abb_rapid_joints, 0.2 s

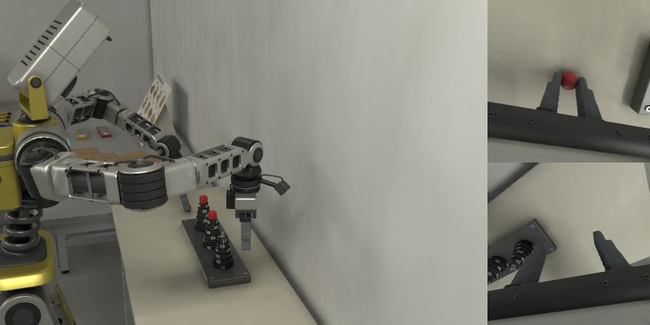R joints 104 58 -103 91 -83 89 -127, 475 -325 177, 0 0 -100, -35 -94 0, 70. L joints 86 54 -109 103 -108 59 -134, 471 251 22, 23 -4 -97, -16 -99 0, 23. Torso joints 459. Base. Camera 51 -1527 813, 31 89 -33, 94 -33 0
T_ROB_R: MoveAbsJ [104.0,57.6,-103.3,91.1,-82.5,88.5,-127.0], vmax, fine, tool0;
T_ROB_R: g_MoveTo 69.5;
T_ROB_L: MoveAbsJ [85.8,54.4,-109.3,103.1,-108.4,58.6,-133.8], vmax, fine, tool0;
T_ROB_L: g_MoveTo 22.6;
Set_torso [458.8];
Set_base [0.0,0.0,0.0];

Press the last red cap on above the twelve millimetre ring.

T_ROB_R: MoveAbsJ [104.0,57.6,-103.3,91.1,-82.6,88.5,-127.0], vmax, fine, tool0;
T_ROB_L: MoveAbsJ [91.0,55.0,-108.5,106.1,-104.7,62.8,-134.2], vmax, fine, tool0;
T_ROB_L: g_MoveTo 12.7;
